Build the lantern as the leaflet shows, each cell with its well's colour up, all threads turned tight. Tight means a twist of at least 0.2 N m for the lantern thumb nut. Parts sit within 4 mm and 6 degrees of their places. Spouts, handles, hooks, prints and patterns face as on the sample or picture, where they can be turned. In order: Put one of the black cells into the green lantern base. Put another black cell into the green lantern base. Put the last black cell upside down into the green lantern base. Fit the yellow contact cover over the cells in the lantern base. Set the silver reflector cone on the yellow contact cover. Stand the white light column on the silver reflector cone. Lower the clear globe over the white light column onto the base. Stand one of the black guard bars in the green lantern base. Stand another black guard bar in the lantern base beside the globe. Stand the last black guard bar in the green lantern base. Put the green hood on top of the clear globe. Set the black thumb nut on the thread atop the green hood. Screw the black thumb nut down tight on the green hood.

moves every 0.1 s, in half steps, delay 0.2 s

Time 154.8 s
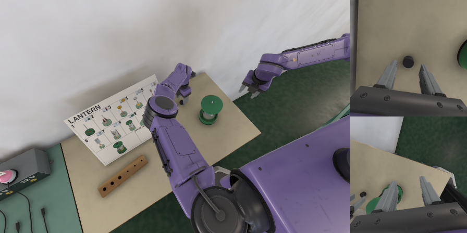C562 R585658363501598519588508452050e666588356 L508695380500600500561500421050e489604307

R529512509513450488500
R529512507513452488500
R527512507514454490500
R524510506512460491500
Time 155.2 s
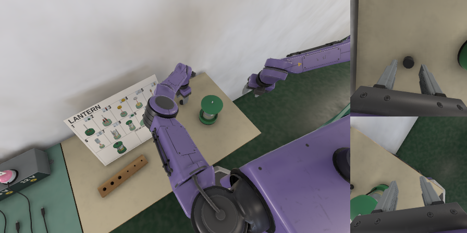C562 R590660365501597526598505478050e670587353 L508695380500600500561500421050e490604307

R518508506511468493500
R511504503507480494500
hold
hold
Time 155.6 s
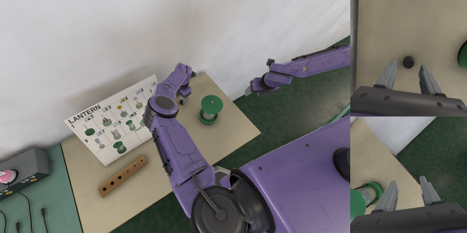C562 R593661365499595532600501500050e674586351 L508695380500600500561500421050e490604307

R500500500500498500500
hold
hold
L500516500
L500532500
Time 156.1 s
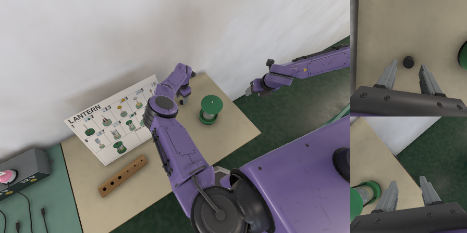C562 R594662366499594533600500503050e675586351 L508695380500600500561500421050e490604307

L500544500
L500546500
L500532500
hold
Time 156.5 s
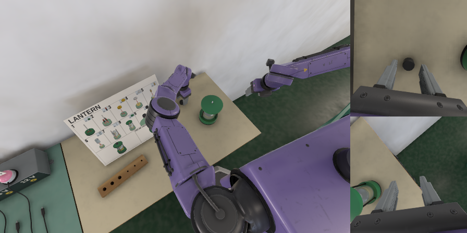C562 R594662366499594533600500503050e675586351 L508699380500600500561500421050e491607307

hold
L499502498500500500460
L500500500500500500460
L500500500500500500468
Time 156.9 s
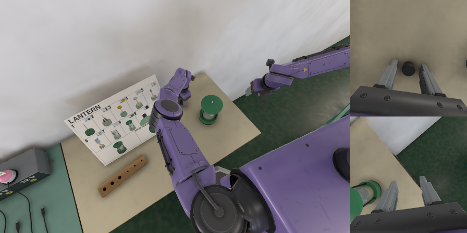C562 R594662366499594533600500503050e675586351 L508703380500600500561500421050e493610307

hold
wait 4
L500472500
L501442498500498500500
L506404490500494500500
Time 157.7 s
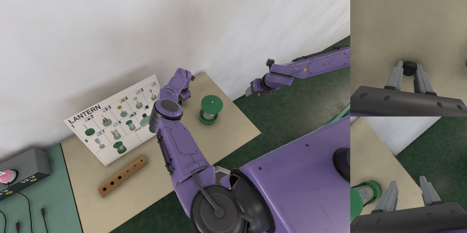C562 R594662366499594533600500503050e675586351 L508703380500600500561500421027e493610307

L515380477500490500500
L525368462500482500500
L534366449500476500500
L542368439500472500500
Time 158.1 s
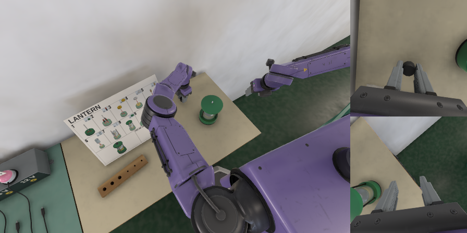C562 R594662366499594533600500503050e675586351 L508692379500600500563500422027e487601306

L548370433498470501500
L556376431498466501500
L568386428498462499500
L586406425498458499500
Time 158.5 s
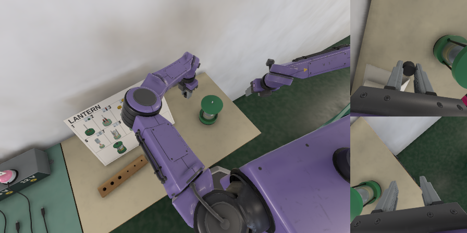C562 R594662366499594533600500503050e675586350 L514671371500600501573501432027e478586301

L602432423498454499500
L614464424498450501500
L616494430498452501500
L591524447500464500500
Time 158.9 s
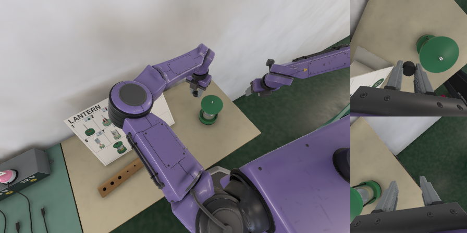C562 R594662366499594533600500503050e675586350 L526655360500600501586500449027e476576297

L557542466499478498500
L527540485
hold
hold
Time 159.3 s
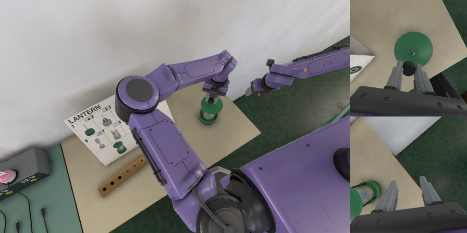C562 R594662366499594533600500503050e675586351 L541656351499600500595501468027e480576299

hold
hold
hold
L502504516
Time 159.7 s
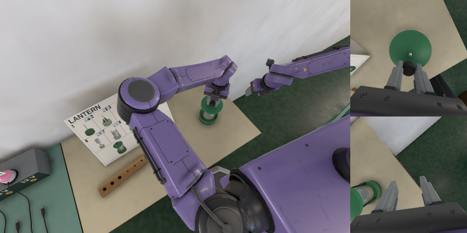C562 R594662366499594533600500503050e675586351 L542659350500600500595500470027e480578300

L506510531
L509516535
L510520530
L507522519
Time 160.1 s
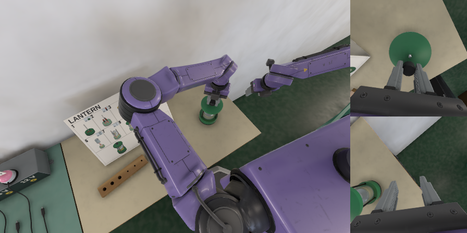C562 R594662366499594533600500503050e675586351 L543660352500600500595500470027e481578301

L502522508
L501516502
hold
hold
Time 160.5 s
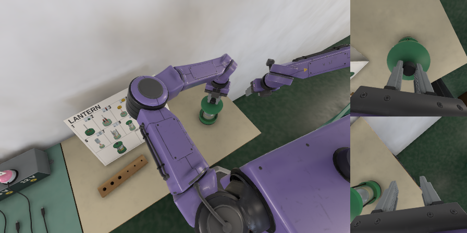C562 R594662366499594533600500503050e675586351 L544663355500600500595500470027e484581303

L500502500
hold
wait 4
L500502500500542500500
L500504500500586500500
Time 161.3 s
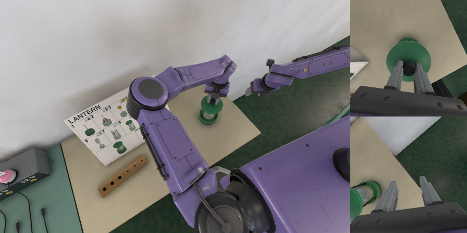C562 R594662366499594533600500503050e675586351 L544664355500600500595500470027e484581304

L500504500500624500500
L500506500500640500500
R500500500 L500506500500646500500
L500506500500646500500
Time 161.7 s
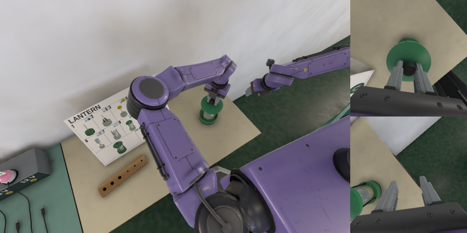C562 R594662366499594533600500503050e675586351 L544664355500600500580500440027e485581304

L500506500500646500500
L500506500500646500500
L500506500500648500500
L498506501500648500500
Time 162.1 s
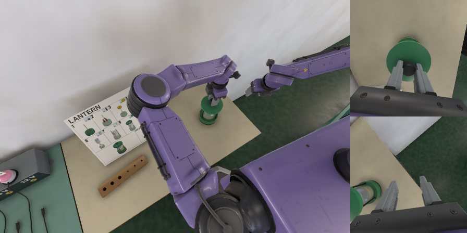C562 R594661365499594533600500503050e675586350 L544664355500600500516500401027e485579304

L498506501500648500500
L498506501500648500500
L500506500500648500500
L501506502500648500500
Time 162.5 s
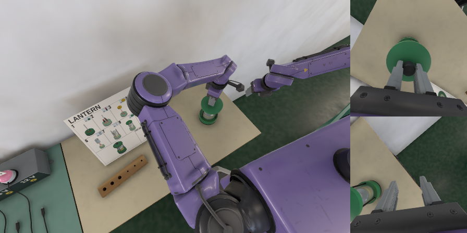C562 R594661365499594533600500503050e675586350 L544664355500600500441500419027e486577304

L501504502500646500500
L501504502500640500500
L501502502500604500500
hold
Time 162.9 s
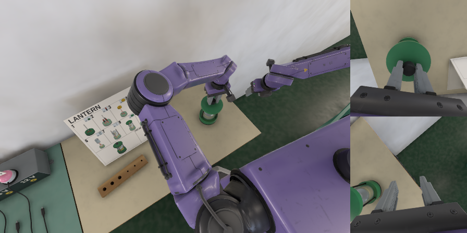C562 R594661365499594533600500503050e675586350 L544664355500600500401500485027e487576304

hold
hold
hold
hold
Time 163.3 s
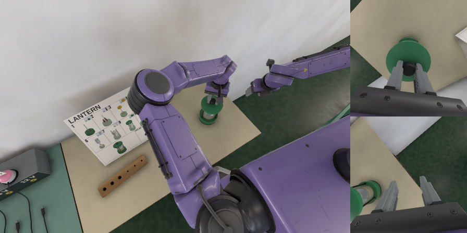C562 R594661365499594533600500503050e675586350 L544664355500600500404500528027e487576304

L500502500500502500511
hold
L500502500
hold
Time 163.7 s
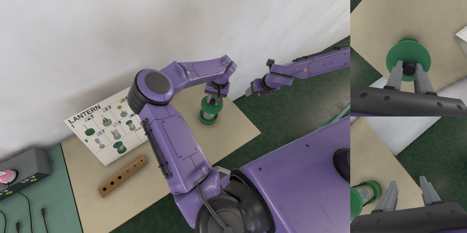C562 R594661365499594533600500503050e675586350 L544664355500600500404500530039e487576304

L500500500500492500500
L500498500500454500500
L500498500500410500500
L500498500502374499500
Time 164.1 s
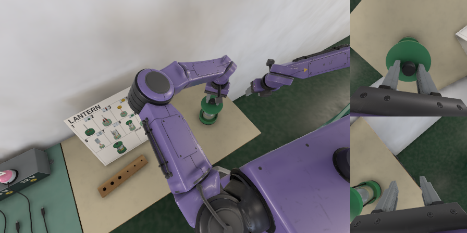C562 R594662366499594533600500503050e675586350 L544664356500600500405500530038e487576304

L500500500502356499500
L499500498500350500500
L499500498500348500500
L500498500500348500500
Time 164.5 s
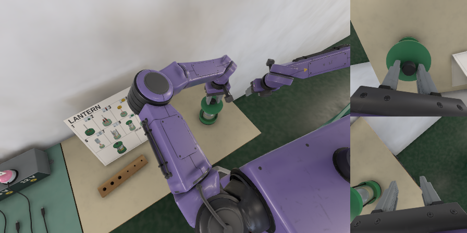C562 R594662366499594533600500503050e675586350 L544664356500600500403500475038e487576304

L500500500500350500500
L500500500500350500500
L500500500500348500500
L500500500502348499500
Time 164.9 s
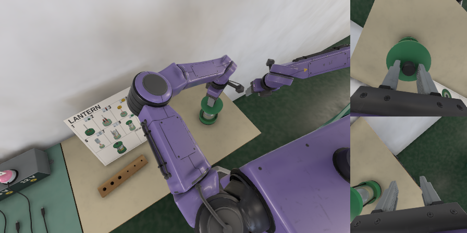C562 R594662366499594533600500503050e675586350 L544664356500600500452500412038e486578304

L500500500502348499500
L500500500500348500500
L500500500500348500500
L500500500500348500500
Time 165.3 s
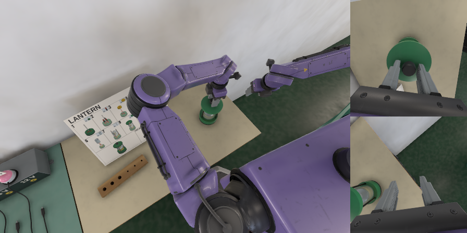C562 R594662366499594533600500503050e675586350 L544664356500600500531500405038e485579304

L500500500500348500500
L500500500500348500500
L499500498500348500500
L499500498500348500500
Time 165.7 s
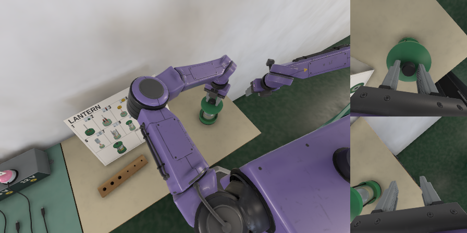C562 R594662366499594533600500503050e675586350 L544664356500600500591500457038e484582304

L500498500500348500500
L500500500500348500500
L500500500500350500500
L500500500500350500500
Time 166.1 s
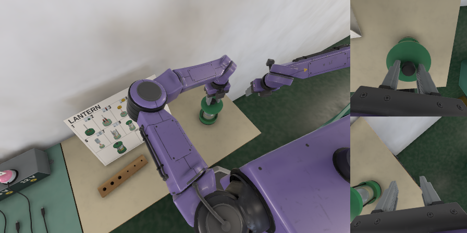C562 R594662366499594533600500503050e675586350 L544664355500600500593500537038e483584303

L500500500500348500500
L500500500500348500500
L500500500500348500500
L500500500500348500500
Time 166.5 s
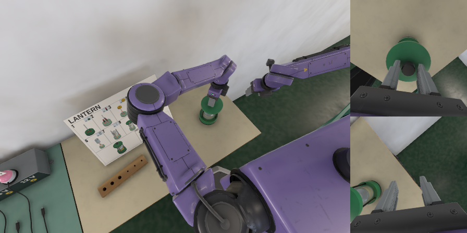C562 R594662366499594533600500503050e675586350 L544664355500600500537500593038e482587303

L500500500500356500500
L500500500500394500500
L499500498500438500500
hold
